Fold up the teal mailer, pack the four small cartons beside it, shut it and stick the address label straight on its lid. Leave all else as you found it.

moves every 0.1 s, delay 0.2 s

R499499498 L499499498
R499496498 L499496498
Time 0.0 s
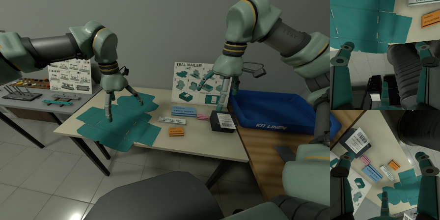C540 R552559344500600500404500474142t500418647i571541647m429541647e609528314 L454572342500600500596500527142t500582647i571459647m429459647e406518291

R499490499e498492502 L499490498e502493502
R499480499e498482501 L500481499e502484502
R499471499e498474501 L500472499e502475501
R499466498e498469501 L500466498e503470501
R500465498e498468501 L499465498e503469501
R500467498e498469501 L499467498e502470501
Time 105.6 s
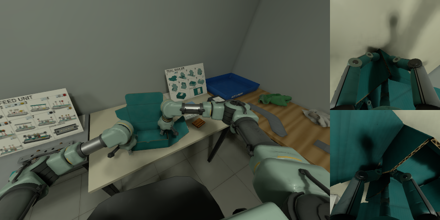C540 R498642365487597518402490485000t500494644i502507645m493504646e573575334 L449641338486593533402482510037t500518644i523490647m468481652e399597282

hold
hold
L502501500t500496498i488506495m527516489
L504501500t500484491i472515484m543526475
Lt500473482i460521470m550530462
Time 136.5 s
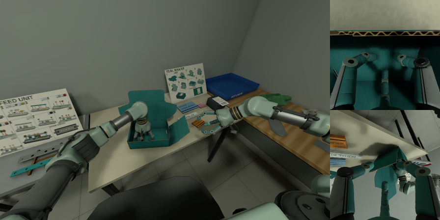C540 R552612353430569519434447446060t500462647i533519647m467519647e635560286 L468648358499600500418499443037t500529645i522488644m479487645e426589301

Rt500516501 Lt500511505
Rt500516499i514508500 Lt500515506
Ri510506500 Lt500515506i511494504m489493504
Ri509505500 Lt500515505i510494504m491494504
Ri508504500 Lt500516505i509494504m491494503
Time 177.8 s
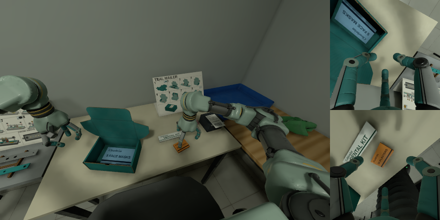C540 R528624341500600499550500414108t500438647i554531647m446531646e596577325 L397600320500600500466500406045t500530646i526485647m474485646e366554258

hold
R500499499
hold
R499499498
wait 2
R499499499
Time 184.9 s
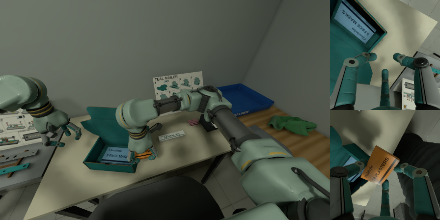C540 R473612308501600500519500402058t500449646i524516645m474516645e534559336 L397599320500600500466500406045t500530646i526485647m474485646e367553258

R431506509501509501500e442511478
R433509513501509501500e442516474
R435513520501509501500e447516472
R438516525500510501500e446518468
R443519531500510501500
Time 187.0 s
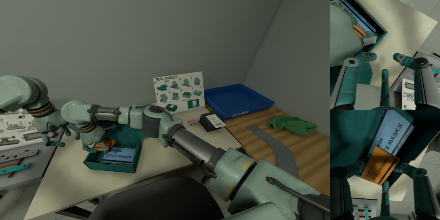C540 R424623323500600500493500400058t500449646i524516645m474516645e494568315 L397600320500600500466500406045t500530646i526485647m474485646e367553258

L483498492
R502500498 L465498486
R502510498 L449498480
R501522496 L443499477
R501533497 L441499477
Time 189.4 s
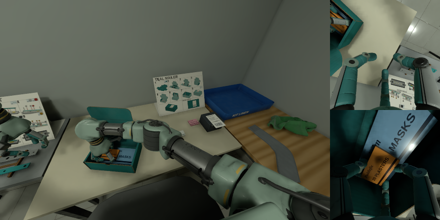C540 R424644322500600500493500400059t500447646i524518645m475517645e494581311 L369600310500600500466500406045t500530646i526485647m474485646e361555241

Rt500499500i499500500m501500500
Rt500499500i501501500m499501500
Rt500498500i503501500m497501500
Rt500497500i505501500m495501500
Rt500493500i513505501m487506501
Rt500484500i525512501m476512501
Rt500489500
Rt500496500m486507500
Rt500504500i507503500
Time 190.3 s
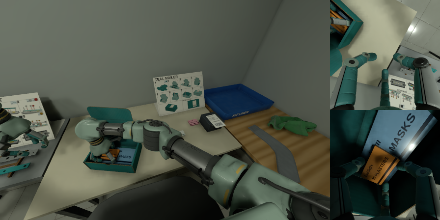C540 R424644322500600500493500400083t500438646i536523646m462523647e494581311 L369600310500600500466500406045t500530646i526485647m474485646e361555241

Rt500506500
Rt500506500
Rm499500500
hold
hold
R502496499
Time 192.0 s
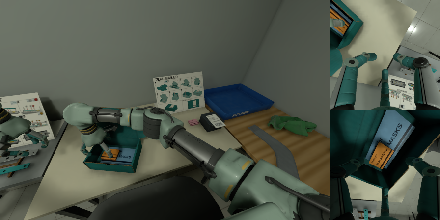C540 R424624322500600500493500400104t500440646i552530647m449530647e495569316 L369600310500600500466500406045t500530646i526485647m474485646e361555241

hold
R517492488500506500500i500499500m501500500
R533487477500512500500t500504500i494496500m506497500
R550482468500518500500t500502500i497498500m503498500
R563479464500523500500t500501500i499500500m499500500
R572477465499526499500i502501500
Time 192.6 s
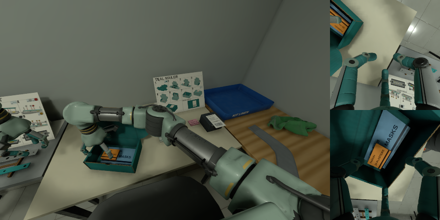C540 R429621319500600500486500401098t500442646i549528647m451528647e502567321 L370600310500600500466500406045t500530646i526485647m474485646e361555241

R579477469499528499500i502501500
R582477475499530499500
R584477483499531499500
R585478493499531499500
R586479503499532499500
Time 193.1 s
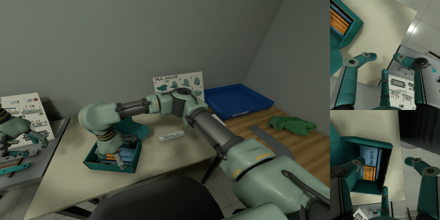C540 R457613308499600501452500412100t500442646i550529647m449529647e525554334 L369600310500600500466500406045t500530646i526485647m474485646e361555241

R585481513499533499500e583475509
R582483522499534499500e587480503
R579486531499534499500
R575489539499535500500
R570493546499535500500
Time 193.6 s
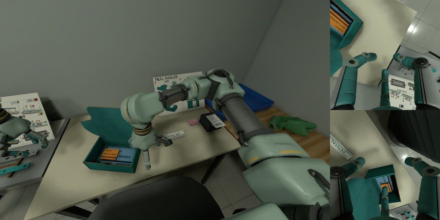C540 R489606312499600501419500441100t500442646i550529647m449529647e557543338 L369600310500600500466500406045t500530646i526485647m474485646e360555241

R564496552499535500500
R559499556500535499500
R554502559500536499500
R550504560500536499500
R547507561500536500500
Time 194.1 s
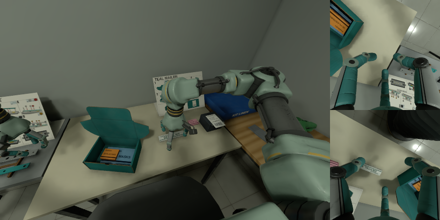C540 R514604331500600500401499485100t500442646i550529647m449529647e586541332 L369599310500600500466500406045t500530646i526485647m474485646e360555241

R544509562501535500500e522513491
R541512562501535500500
R538513561501535499500
R535516561501535499500
R533517560501535499500
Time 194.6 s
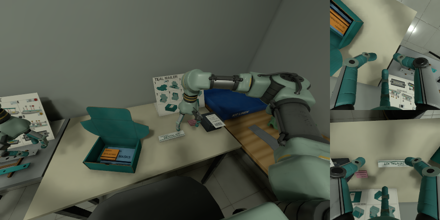C540 R529607354499600499404500528100t500442646i550529647m449529647e595544328 L369599310500600500466500406045t500530646i526485647m474485646e360555241

R532519559501535500500
R531520557501535500500
R530522556501535500500
R529524554501535500500
R527526553501535500500
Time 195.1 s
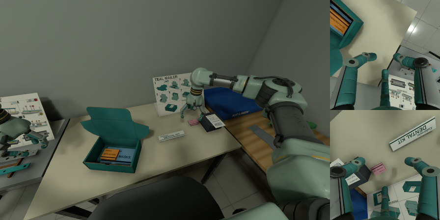C540 R543615380500600499432500573100t500442646i550529647m449529647e591550330 L369600310500600500466500406045t500530646i526485647m474485646e360555241

R523523544501531499500
R515516528
hold
R503502503501504500500
hold
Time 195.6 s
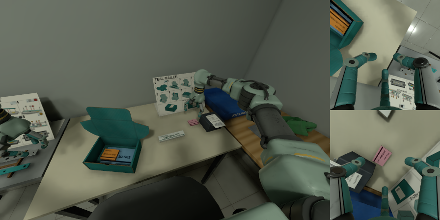C540 R552624398500600499466501594100t500442646i550529647m449529647e581556334 L369600309500600500466500406045t500530646i526485647m474485646e360555240

hold
hold
R501521498
R501543498
R502557497500501500500
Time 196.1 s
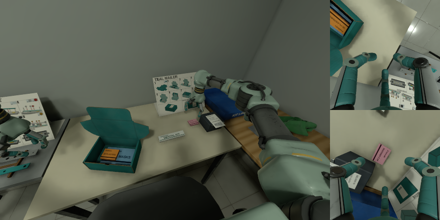C540 R552625399500600500468500595100t500442646i550529647m449529647e581557334 L369600310500600500466500406045t500530646i526485647m474485646e360555241

R502557497
R502546497
R501534497501500500500
R501519498
hold
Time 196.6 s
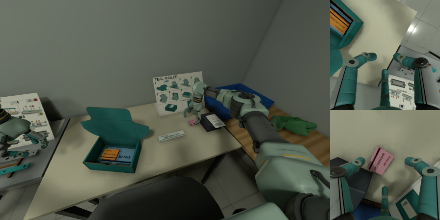C540 R553645398500600499469501595100t500442646i550529647m449529647e577568334 L369600309500600500466500406045t500530646i526485647m474485646e360555240

hold
hold
hold
hold
R500499498
Rt500506500i496498500m504498500
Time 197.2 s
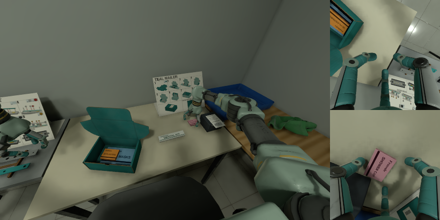C540 R553648398500600500468500595100t500442646i550529647m449529647e577570334 L369600309500600500466500406045t500530646i526485647m474485646e360555241

hold
Ri496498500m504498500
Ri496497500m504498500
Ri496497500m504498500
Rt500501500i496497500m504498500
Rt500504500i495498500m504497500
Rt500505500i495498500m504497500
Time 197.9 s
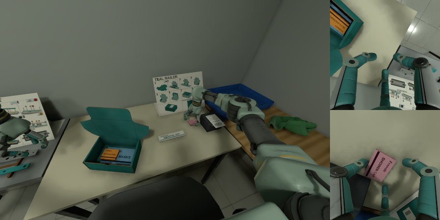C540 R553648398500600500468500595087t500448646i544525647m455526647e577570334 L369600309500600500466500406045t500530646i526485647m474485646e360555241

Rt500505500i495498500m504497500
Rt500505500i496497500m504498500
Rt500505500i496497500m505498500
Rt500505500i496497500m505498500
Rt500505500i496498500m504498500
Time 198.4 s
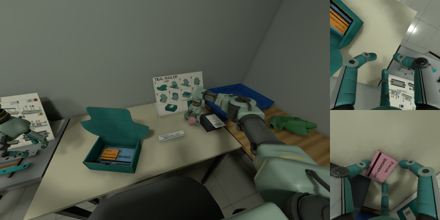C540 R553648398500600500468500595074t500454646i538522647m461522647e577570334 L369600309500600500466500406045t500530646i526485647m474485646e360555241

Rt500505500i496498500m504497500
Rt500505500i496498500m504497500
Rt500505500i496497500m504497500
Rt500499500i500499500m505498500
Ri501500500m505498500
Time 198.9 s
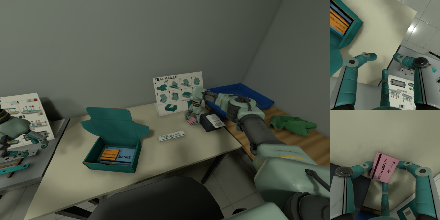C540 R553648398500600500468500595061t500461647i533520647m467519647e577570334 L369600309500600500466500406045t500530646i526485647m474485646e360555241

Rt500502500i498499500m501499500
Rt500508499i491495498m506496498
Rt500513497i485491495m512493495
Rt500515496i482489494m516491494
Ri486489495m511494496
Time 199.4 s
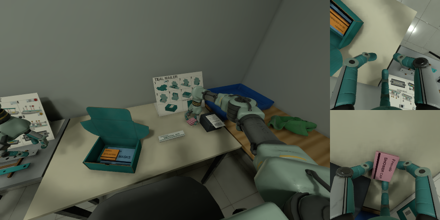C540 R553648398500600500468500595054t500463647i531519647m472516646e577570334 L369600309500600500466500406045t500530646i526485647m474485646e360555241

Rt500515496i486488495m509494497
Ri486487495
Ri487487495
Ri487486494
hold
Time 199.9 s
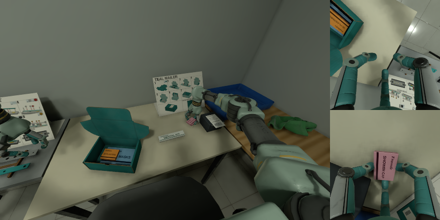C540 R553648398500600500468500595047t500465646i528518646m477514645e577570334 L369600309500600500466500406045t500530646i526485647m474485646e360555241

hold
hold
Ri487485494m508494497
R500499498
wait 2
R500479498i488484494
R499460497500499500500
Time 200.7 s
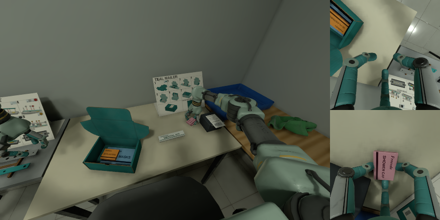C540 R553648398500600500468500595047t500465646i528518646m477514645e577570334 L369600309500600500466500406045t500530646i526485647m474485646e360555241

R497446493500496500500m507495498e513466500
R493445484500492500500e518466498
R486457471500484500500
R480469458500476500500
R476480449500471500500m505494498
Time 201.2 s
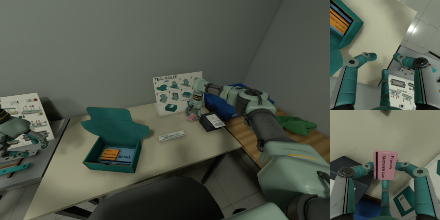C540 R550632394500600500461500592047t500464646i529517646m478514645e584559333 L369599309500600500466500406045t500530646i526485647m474485646e360555241

R476483445499468500500
R475485443499468500500
R476485443499467500500
R475485442499467500500
R475485442499467500500
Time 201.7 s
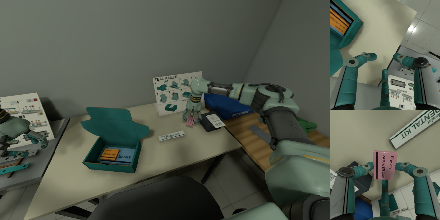C540 R541625374500600501428500569047t500464646i529517646m477513645e594554329 L369599310500600500466500406045t500530646i526485647m474485646e360555241

R474484443499467500500i488484494m504495498
R474484443499467500500
R472483444499467500500
R469483445499468500500
R466482447499468500500
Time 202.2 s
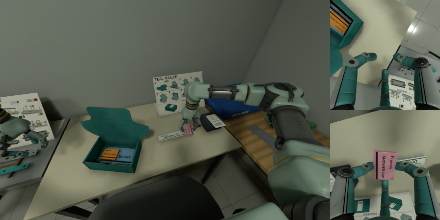C540 R530619352500600500405500530047t500464647i529516646m477513645e596551328 L369599310500600500466500406045t500530646i526485647m474485646e360555241

R464482449499468500500
R460482452500467501500
R457483454500467501500
R453484458500467500500
R450484462499467500500m503495499
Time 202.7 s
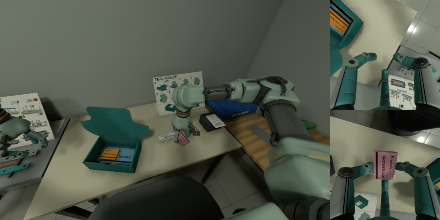C540 R516612332500600500401500486047t500464647i529516646m477513645e586547332 L369599310500600500466500406045t500530646i526485647m474485646e360555241

R446485467499467500500
R442487472499468500500
R439491478500468500500
R437494483500468501500e432509506
R436498489500467501500
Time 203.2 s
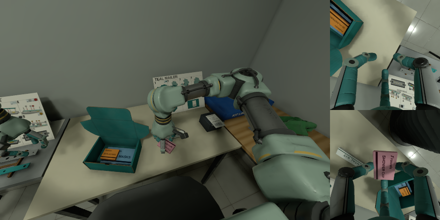C540 R494607320501600500416500445047t500464646i529517646m476511646e562543338 L369600310500600500466500406045t500530646i526485647m474485646e360555241

R436503494500467501500
R435508500500467501500m504498499
R436513503500468501500
R438519507500468501500
R440525510500468500500e443542484
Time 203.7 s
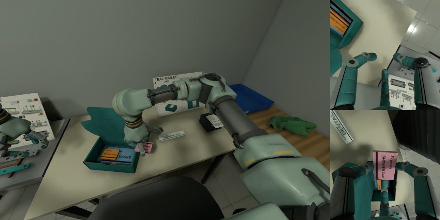C540 R469609318500600500449500414047t500464646i529516646m476512646e536550337 L369600310500600500466500406045t500530646i526485647m474485646e360555241

R444531513501468501500
R450535513501469501500
R465527510501477501500
hold
hold
